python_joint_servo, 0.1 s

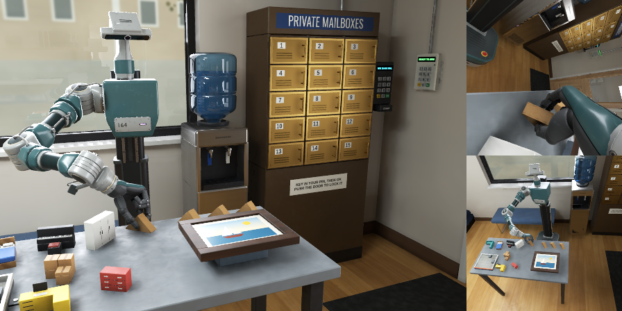R joints 64 28 -70 76 -71 73 64, 558 28 30, 31 40 -86, -79 61 0, 23, tips 15 25 124, 24 62 126, 7 63 125, -10 40 62, -21 39 56. Torso joints 693. Base. Camera 1674 38 479, -95 23 -23, 23 97 0
arm.servo_j([1.109, 0.487, -1.215, 1.322, -1.244, 1.272, 1.119])
arm.gripper.move(0.023)
arm.move_thumb(0.015, 0.025, 0.124)
arm.move_index(0.024, 0.062, 0.126)
arm.move_middle(0.007, 0.063, 0.125)
arm.move_ring(-0.010, 0.040, 0.062)
arm.move_little(-0.021, 0.039, 0.056)
torso.move(0.693)
base.move(0.000, 0.000, 0.000)

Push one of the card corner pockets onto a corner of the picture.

arm.servo_j([1.151, 0.501, -1.201, 1.363, -1.227, 1.299, 1.174])
arm.gripper.move(0.008)
arm.move_thumb(0.016, 0.038, 0.121)
arm.move_index(0.023, 0.055, 0.124)
arm.move_middle(0.006, 0.058, 0.123)
arm.move_ring(-0.010, 0.040, 0.059)
arm.move_little(-0.020, 0.039, 0.055)
